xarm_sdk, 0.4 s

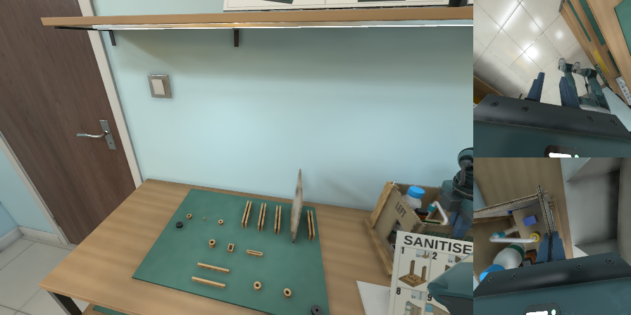R 212 -694 199, -12 -17 -98, -82 57 0, 5. L 308 351 376, 0 0 -100, 0 -100 0, 31. Base. Head -24 30. Camera 112 -36 621, 79 -35 -50, -41 -91 0
right.set_servo_cartesian([212.3, -693.6, 199.5, 179.8, -11.8, -124.6])
right.set_gripper_position(36)
left.set_servo_cartesian([307.7, 350.6, 376.3, -179.8, -0.1, 0.0])
left.set_gripper_position(237)
base.move(0.0, 0.0, 0.0)
head.move(-24.0, 30.0)

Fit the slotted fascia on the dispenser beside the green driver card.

right.set_servo_cartesian([212.2, -693.9, 199.6, 179.7, -11.8, -124.6])
right.set_gripper_position(114)
left.set_servo_cartesian([307.8, 350.1, 376.1, -179.7, 0.0, 0.0])
base.move(0.0, -0.2, 0.0)
head.move(-23.9, 30.2)
